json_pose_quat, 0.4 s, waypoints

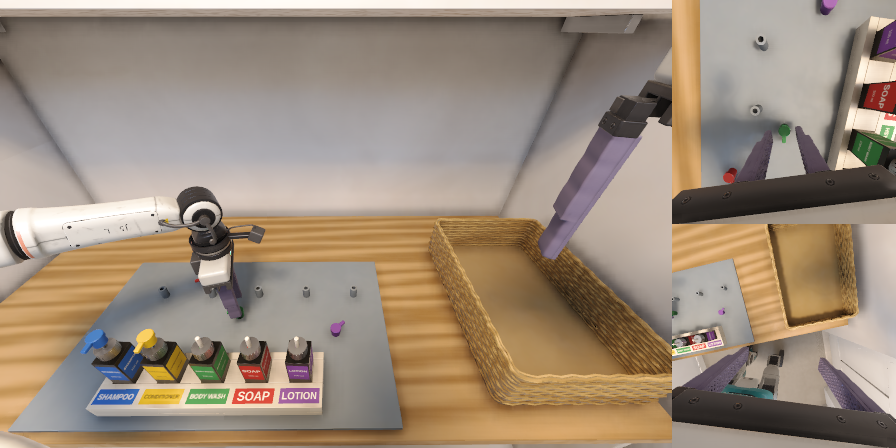R 405 -173 393, 0 0 -100, 0 -100 0, 128. L 416 371 58, 0 0 -100, -81 -59 0, 42. Base. Head 20 37. Camera 152 30 561, 75 27 -60, 34 -94 0
{"right": {"position": [0.405, -0.173, 0.393], "rotation": [0.001, -1.000, 0.000, -0.001], "gripper": 0.128}, "left": {"position": [0.416, 0.371, 0.058], "rotation": [0.000, -0.891, 0.455, 0.000], "gripper": 0.042}, "base": [0.000, 0.000, 0.000], "head": [0.348, 0.649]}

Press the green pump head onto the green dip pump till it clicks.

{"right": {"position": [0.405, -0.173, 0.392]}, "left": {"position": [0.415, 0.370, 0.035], "rotation": [0.000, -0.891, 0.454, 0.000]}}
